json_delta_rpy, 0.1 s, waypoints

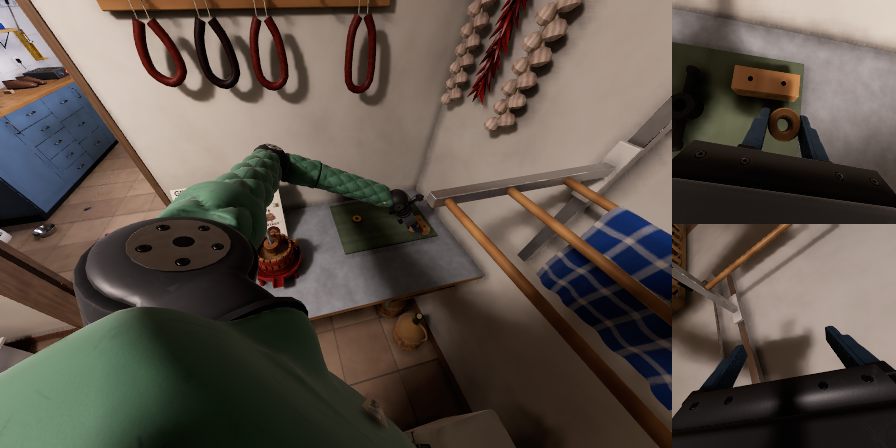R 335 -598 1637, 59 -32 -74, 67 71 23, 110. L 867 316 866, 47 -33 -82, -58 -81 0, 39. Base. Head 46 46. Camera 114 57 1618, 48 50 -72, 72 -70 0

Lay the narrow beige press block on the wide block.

{"right": {"position": {"x": -0.1, "y": -0.1, "z": 0.2}, "rotation": {"roll": 0.4, "pitch": 0.0, "yaw": 0.0}}, "left": {"position": {"x": -38.9, "y": 21.7, "z": 23.1}, "rotation": {"roll": -0.4, "pitch": -0.2, "yaw": -0.5}, "grip": 0.27}, "base": {"forward": 0.0, "left": -0.1, "turn_left": 0.0}, "head": {"pan": -0.8, "tilt": -0.1}}
